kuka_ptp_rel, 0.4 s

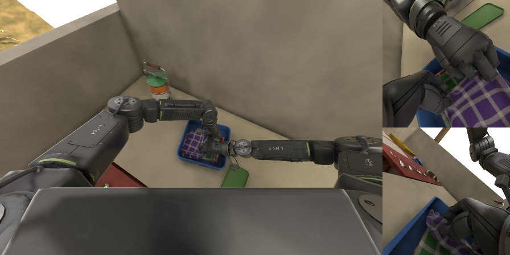R joints 50 55 -106 114 -59 -1 104, 332 -61 865, 10 38 -92, 24 89 39, 0, tips 13 35 103, 19 48 105, 5 48 104, -8 36 47, -18 35 43. L joints 67 3 -101 75 77 -61 -31, 421 -84 866, 10 37 -92, 25 89 39, 0, tips 14 -35 103, 19 -48 104, 5 -47 104, -9 -36 47, -18 -35 43. Torso joints 828. Base. Head 0 60. Camera 121 -1 1481, 50 0 -87, 0 -100 0

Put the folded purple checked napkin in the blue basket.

R: PTP_REL {A1 2.58, A2 0.29, A3 -3.29, A4 -0.29, A5 0.45, A6 -0.38, A7 0.44}
R: GRIP(0.0)
L: PTP_REL {A1 -1.48, A2 -0.89, A3 0.66, A4 -2.11, A5 0.52, A6 1.66, A7 -1.80}
